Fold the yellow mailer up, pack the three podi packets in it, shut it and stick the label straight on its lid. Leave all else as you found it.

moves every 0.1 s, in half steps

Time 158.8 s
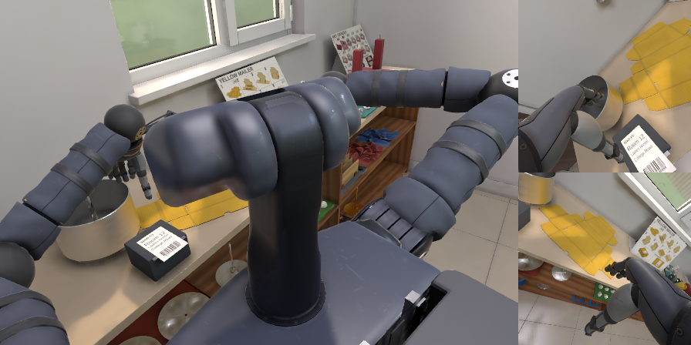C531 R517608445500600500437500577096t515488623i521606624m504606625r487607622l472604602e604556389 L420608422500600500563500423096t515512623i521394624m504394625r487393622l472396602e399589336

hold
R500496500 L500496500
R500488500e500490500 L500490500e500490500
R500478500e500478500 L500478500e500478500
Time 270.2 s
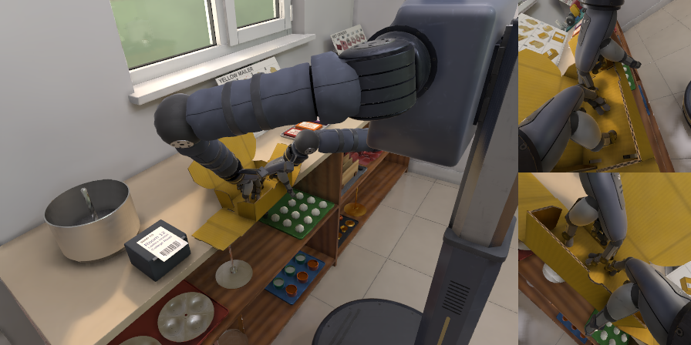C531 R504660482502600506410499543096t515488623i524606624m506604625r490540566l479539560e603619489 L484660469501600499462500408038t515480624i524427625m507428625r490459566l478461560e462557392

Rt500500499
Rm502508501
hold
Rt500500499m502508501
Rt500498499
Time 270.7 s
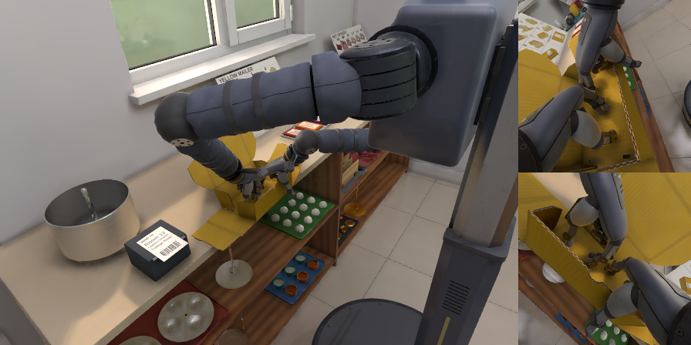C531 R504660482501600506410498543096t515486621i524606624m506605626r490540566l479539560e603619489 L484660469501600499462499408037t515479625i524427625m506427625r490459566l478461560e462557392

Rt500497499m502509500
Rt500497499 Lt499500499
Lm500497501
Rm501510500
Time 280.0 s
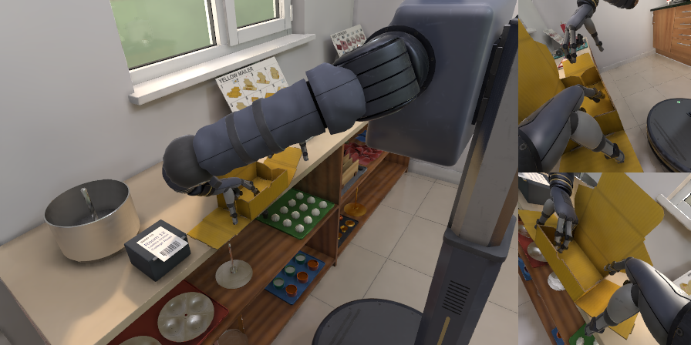C531 R516637498487599494402488514096t515488623i524606624m507606625r490541566l478539560e625606513 L480655455542591494443521421096t515512623i524394624m506394625r490460566l479461560e466573381

R534484550488472518500
R533484552490472519500
R534486550489472517500
R533488552489474517500e539448528 Lr500500503
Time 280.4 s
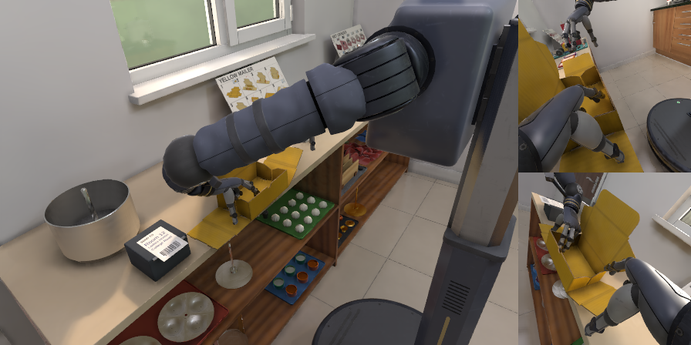C531 R523633508476596483403475494096t515488623i524606624m507606625r490541566l478539560e638591525 L480655455542591494443521421096t515512623i524394624m506394625r490460566l478461560e466573381

R535494553485476519500e534480500
R540504549481478519500e526504482 Lr500500502
R542514548475484521500 Ll499501501
R541524545472490521500
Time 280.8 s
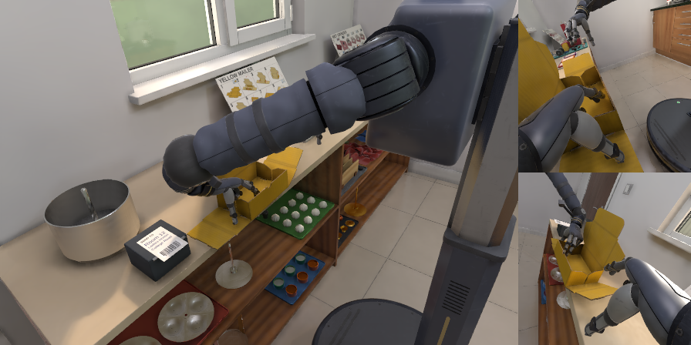C531 R532632519467589467410460482096t515488623i524606624m507606625r490541566l478539560e644590522 L480655455542591494443521421096t515512623i524394624m506394625r490460566l479461559e466573382

R541532542472492519500 Ll498501501
R541536542470492518500
R533548536473494517500
R516572525483496511500
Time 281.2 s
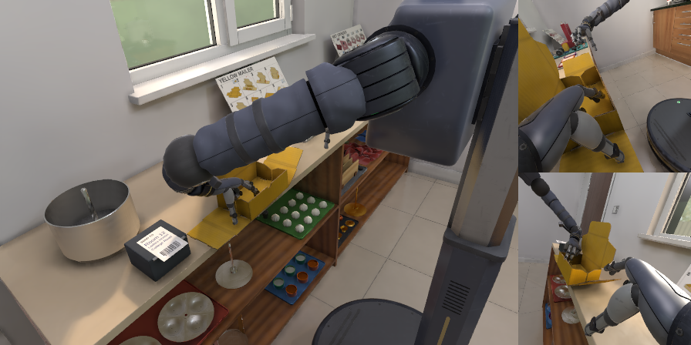C531 R542640529456571445419442489096t515488623i524606624m507606625r490541566l478539560e640599516 L480655455542591494443521421096t515512623i524394624m506394625r490460566l478462560e466573381

R494580506491496504500 Ll498500501
R475568484
R461548467
R457528458501500498500e477516488
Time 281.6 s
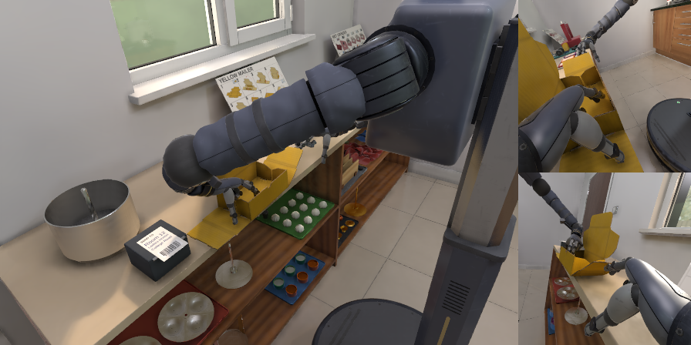C531 R538654527455568442421439490096t515488623i524606624m507606625r490541566l478539560e629606512 L480655455542591494443521421096t515512623i524394624m506394625r490460566l477462560e466573381

R464514465e489510492
R482504483 Lr501501502l499501502
hold
hold
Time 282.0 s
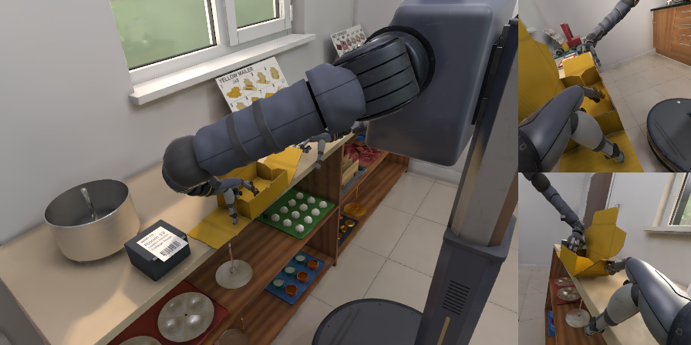C531 R533656522455568442421440490096t515488623i524606624m507606625r490541566l478539560e627607511 L480655455542591494443521421096t515512623i524394624m506394625r491460566l477462560e466573381

R498502499
R495498497502500501500t500513502i500493501m500493500
R489488494507500504500t500517502i500488501m500489500
R486482492512498504500i500487501m500489500 Lr500500503
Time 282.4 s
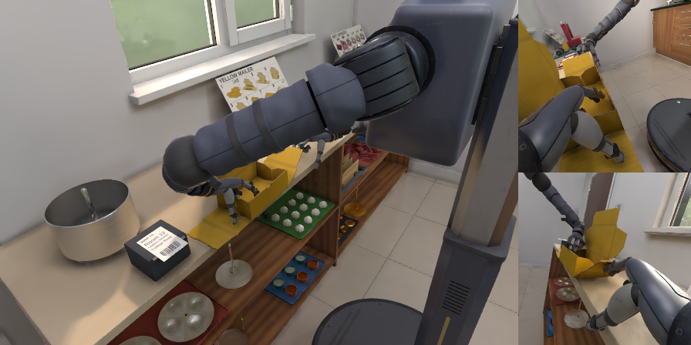C531 R532655522454569443422439489087t515497625i524599626m507600625r490541566l478539560e628607510 L480655455542591494443521421096t515512623i524394624m506394625r491460566l477462560e466573381

R485480490512498502500t500510500i500489500m500488500
R483480489512498502500t500510500i500489500m500488500 Lr499500503l498500501
R483480489513498505500t500511500i500489500m500488500
R483480489512498504500t500511500i500489500m500488500 Lr499500502
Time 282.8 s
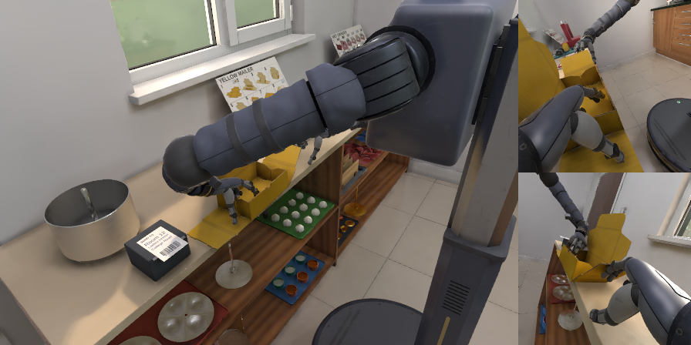C531 R529650520454573450424438481059t515511625i524584626m507585626r490541566l478539560e630606511 L480655455542591494443521421096t515512623i524394624m506394625r490460566l477462560e466573381

R483482489511496501500t500500499i500500499m500499500 Lr500500502
R484482487512494499500t501510498i500495499m500494498r500500498l501501499
R483482489512494499500t501523495i499489498m499489497r500500497l501500497
R482484488512492499500t502533492i499483498m499483496l501501497
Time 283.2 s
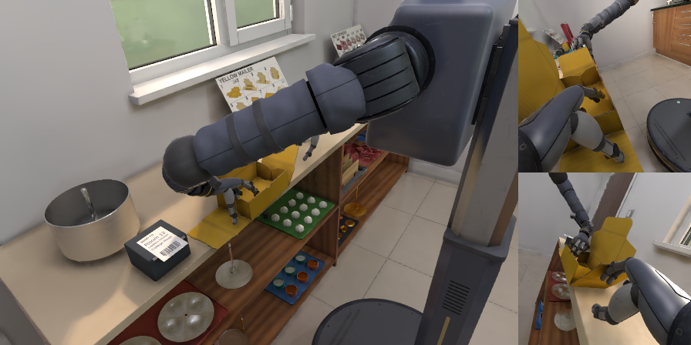C531 R527647517455576454424440474046t516518624i524579625m507579625r490541565l479539559e631605512 L480655455542591494443521421096t515512623i524394624m506394625r490460566l477462560e466573381

R483484486512492499500t502527492i499484498m499485497r500500497
R483484486512494499500t499484504i501506502m500505503r500500502l500500502
R483486486513494498500i501512503r500500502l500500502e495488518
R484488487513492498500t498475506i501512502m501512504
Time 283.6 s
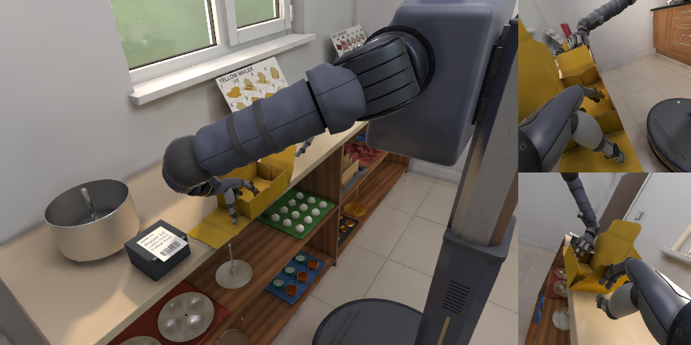C531 R523644515457580459426443465017t516536621i523568625m506568624r490541564l479539558e630603515 L480655455542591494443521421096t515512623i524394624m506394625r490460566l477462560e466573381

R483486489511492497500i500503500m501507501r500500501l500500501
R483486486511492497500 Lr501500502
R483488486511492497500
R480488482511490497500
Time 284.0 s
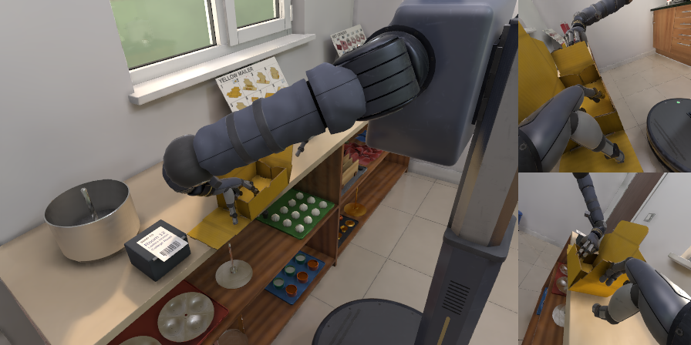C531 R520640512462585464427448455042t515519624i524575626m506577626r490541566l479539559e627601518 L481655455542591494443521421096t515512623i524394624m506394625r490460565l476462560e466573381

R476488478511486497500
R473490474511482497500m500500499 Lr500501503
R470490475512482495500 Lr500501504l499500501
R476494478509486496500
